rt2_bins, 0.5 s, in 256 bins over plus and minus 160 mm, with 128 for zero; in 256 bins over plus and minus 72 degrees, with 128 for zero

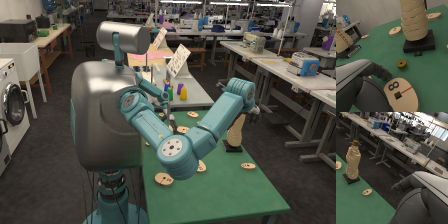R 418 -401 423, 0 31 -95, 100 0 0, 96, tips 15 -11 123, 21 103 125, 4 104 125. L 438 263 18, -29 -12 -95, -40 92 0, 96, tips 15 14 122, 22 -106 124, 4 -113 124. Base. Camera -180 -982 866, 40 79 -46, 90 -43 4

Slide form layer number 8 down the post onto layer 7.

0 128 128 128 128 128 128 0 128 128 128 128 128 128 128 128 128 128 128 141 128 128 128 0 128 128 128 128 128 128 128 131 129 128 128 128
